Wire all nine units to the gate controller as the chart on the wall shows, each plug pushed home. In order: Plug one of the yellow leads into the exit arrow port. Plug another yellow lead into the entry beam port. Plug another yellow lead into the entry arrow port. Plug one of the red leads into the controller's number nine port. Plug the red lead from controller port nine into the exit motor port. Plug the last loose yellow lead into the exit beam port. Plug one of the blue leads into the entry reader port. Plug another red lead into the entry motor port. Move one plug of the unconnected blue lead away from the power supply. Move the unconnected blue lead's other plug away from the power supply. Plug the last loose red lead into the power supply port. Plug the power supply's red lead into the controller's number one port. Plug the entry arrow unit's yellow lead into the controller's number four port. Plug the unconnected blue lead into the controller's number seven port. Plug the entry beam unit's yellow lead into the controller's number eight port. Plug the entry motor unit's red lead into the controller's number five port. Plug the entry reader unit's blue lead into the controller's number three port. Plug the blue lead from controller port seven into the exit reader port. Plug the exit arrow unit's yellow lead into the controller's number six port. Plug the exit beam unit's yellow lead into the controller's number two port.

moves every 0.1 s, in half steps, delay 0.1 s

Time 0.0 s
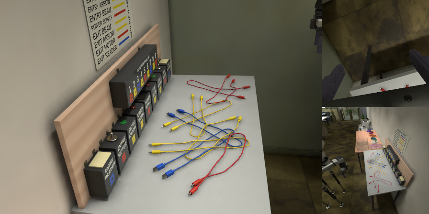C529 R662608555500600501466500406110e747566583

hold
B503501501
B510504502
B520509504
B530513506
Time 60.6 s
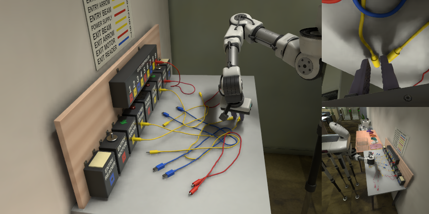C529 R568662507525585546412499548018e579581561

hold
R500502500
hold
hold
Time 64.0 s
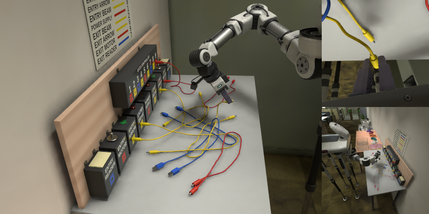C529 R558644516551586499500501600012e600572569

R469490518501566498500e530498510
R468490517500566500500e532498509
R466492519500568500500e537496509
R466492519500568500500e538496508
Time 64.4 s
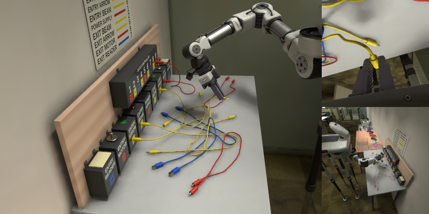C529 R552642519547586478541501591012e604572570

R466492519500568500500e537516512
R465492518500568500500e540530516
R462494518497568501500e542520513
R462496518497568501500e539502506
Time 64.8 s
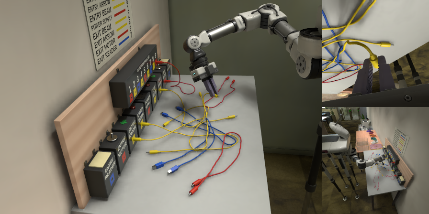C529 R544639524528585456583501555012e614576573

R461496520500568500500e537492502
R459498519500568500500
R458500518500568500500e534514506
R458502518500568500500
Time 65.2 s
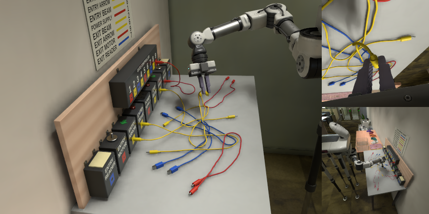C529 R535639528504585447600501509012e622576574

R456502520500568500500
R455504521500568500500e525478495
R455506521500568500500e519484496
R454506523500568500500e517488496
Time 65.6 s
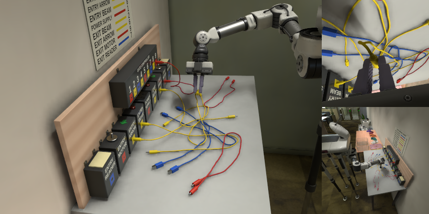C529 R526639532478584451592501461012e627574573

R455508521499568502500
R454512523500568500500e500476493
R453514522500568500500e491486496
R451514521500570500500e482492498
